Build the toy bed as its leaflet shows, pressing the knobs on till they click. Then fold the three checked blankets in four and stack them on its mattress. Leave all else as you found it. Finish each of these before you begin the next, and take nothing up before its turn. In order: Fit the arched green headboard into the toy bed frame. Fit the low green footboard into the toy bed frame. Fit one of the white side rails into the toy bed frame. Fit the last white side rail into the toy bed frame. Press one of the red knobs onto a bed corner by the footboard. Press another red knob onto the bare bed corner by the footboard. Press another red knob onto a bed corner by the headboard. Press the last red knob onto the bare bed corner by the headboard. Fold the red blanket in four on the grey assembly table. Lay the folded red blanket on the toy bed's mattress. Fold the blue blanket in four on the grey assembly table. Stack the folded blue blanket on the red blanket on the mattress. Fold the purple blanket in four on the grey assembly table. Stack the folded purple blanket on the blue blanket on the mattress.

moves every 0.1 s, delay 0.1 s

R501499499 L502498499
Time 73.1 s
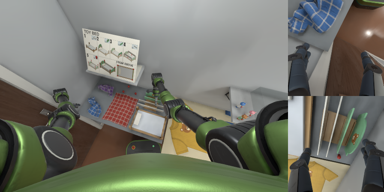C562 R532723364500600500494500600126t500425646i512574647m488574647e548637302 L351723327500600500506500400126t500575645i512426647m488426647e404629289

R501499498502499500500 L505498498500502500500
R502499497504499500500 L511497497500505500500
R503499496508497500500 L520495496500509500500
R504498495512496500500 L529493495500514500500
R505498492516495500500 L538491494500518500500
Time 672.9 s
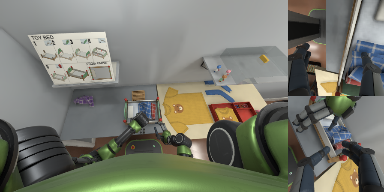C562 R526702291452548574534432565029t500476646i512523647m488522646e545629184 L498720299501598480494520598126t500576646i512426647m488427647e437654233

hold
hold
L501496500
L503493500
L507491500
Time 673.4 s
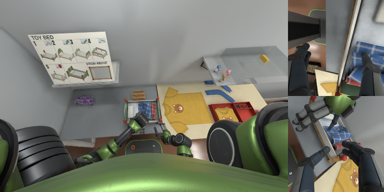C562 R526702291452548574534432565029t500476646i512523647m488522646e545629184 L498719299501598481494520598126t500576646i512426647m488427647e437654232

L511492500
L515495501
L516499501
L513504501
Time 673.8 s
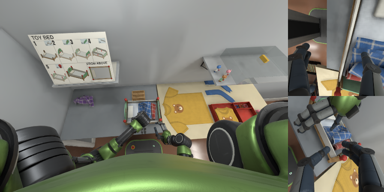C562 R527702291452548574534432565029t500476646i512523647m488522646e545629184 L501717299501598481494519598126t500576646i512426647m488427647e438654234

L508507500
L504509500
L501510500
L500509500
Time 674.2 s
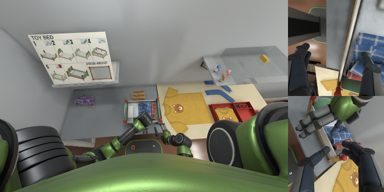C562 R526702291452548574534432565029t500476646i512523647m488522646e545629184 L504719299501598480494520598126t500576646i512426647m488427647e440654236

L500507500
L500505500
hold
L500503499500500500500
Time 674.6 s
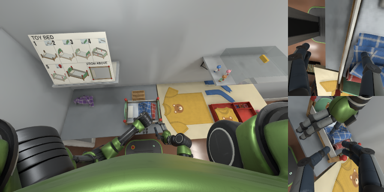C562 R527702291452548574534432565029t500476646i512523647m488522646e545629184 L504721300501598481494519598126t500575646i512426647m488427647e440654236

hold
hold
hold
L499502500
L498501500
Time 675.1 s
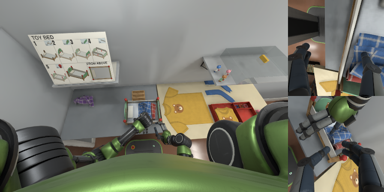C562 R527702291452548574534432565029t500476646i512523647m488522646e545629184 L504721299501598482493518598126t500575646i512426647m488427647e440654236

L496501500t500499499
L494501499
L492501499
L491501499
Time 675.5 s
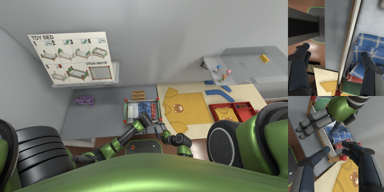C562 R526702291452548574534432565029t500476646i512523647m488522646e545629184 L503721299501598482494518598126t500575645i512426647m488427647e439654235

L491501499
L491501499t500500501
L491501499
L491501499t500499501
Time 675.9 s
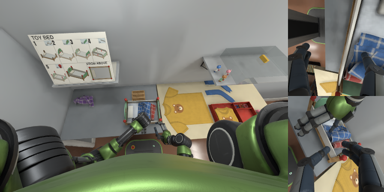C562 R526702291452548574534432565029t500476646i512523647m488522646e545629184 L500721299501598482494518598126t500576645i512426647m488427647e438654234

L491501499
R500500500 L492501499
L493501499t500499501
L494501499t500499501
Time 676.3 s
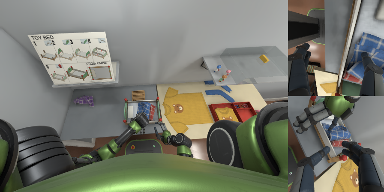C562 R526702291452548574534432565029t500476646i512523647m488522646e545629184 L498721299501598482494518598126t500575645i512426647m488427647e437654233

hold
hold
Lt500498501
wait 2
L500502499
L501502499
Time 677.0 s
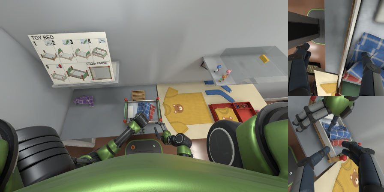C562 R527702291452548574534432565029t500476646i512523647m488522646e544629184 L497721299501598482494518598126t500575646i512426647m488427647e436654232

L502502499
L504502499
L506502500
L508501500
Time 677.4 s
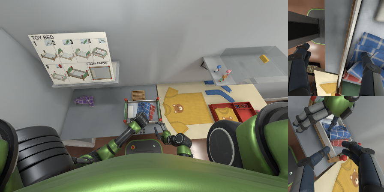C562 R527702291452548574534432565029t500476646i512523647m488522646e544629184 L498721299501598482494518598126t500575646i512426647m488427647e437654232

L510501500
L510501500t500498500
L511502500
L510502500
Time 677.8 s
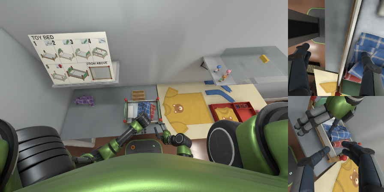C562 R527702291452548574534432565029t500476646i512523647m488522646e544629184 L501721299501598482493518598126t500575646i512426647m488427647e438654234

L509501500
L509501500
L508501500
L507501500t500500501
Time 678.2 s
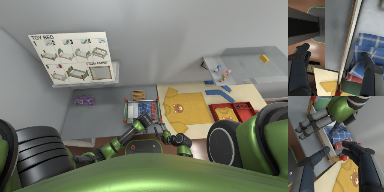C562 R527702291452548574534432565029t500476646i512523647m488522646e544629184 L504721299501598482493518598126t500574645i512426647m488427647e440654235

L504499500
L502497500
L501493500
L500490500
